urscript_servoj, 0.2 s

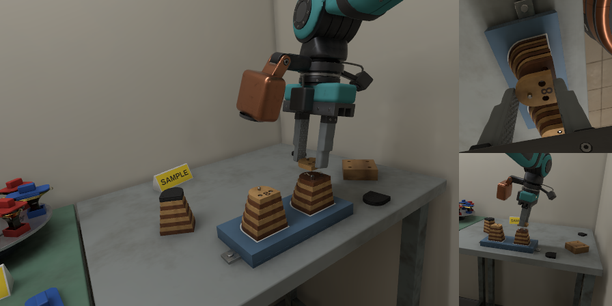R joints -14 -9 114 11 76 -103, 528 162 110, -7 18 -98, -91 -42 -1, 40. Camera 93 328 263, 96 -7 -28, -10 -99 -11
servoj([-0.2478, -0.1486, 1.9916, 0.1964, 1.3299, -1.8055])
rq_move(163)

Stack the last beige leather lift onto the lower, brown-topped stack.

servoj([-0.2497, -0.1530, 1.9999, 0.1910, 1.3315, -1.8189])
rq_move(188)
